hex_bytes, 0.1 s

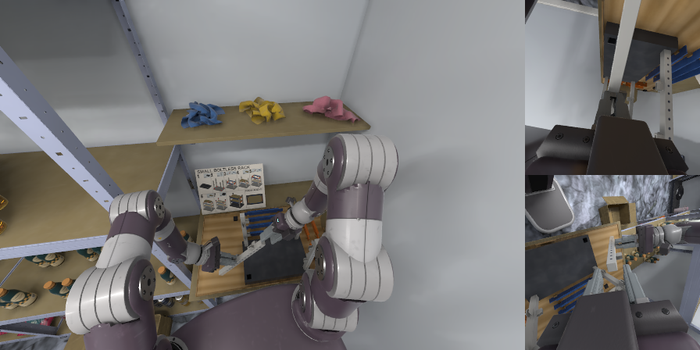R 22 607 302, -61 79 -9, -78 -61 -11, 38. L -125 760 281, 75 66 11, -14 0 99, 10. Base. Camera 983, 0 69 72, 100 0 0

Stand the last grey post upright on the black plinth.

80C7F58667E37FF802979800800800800800800FF5800800800
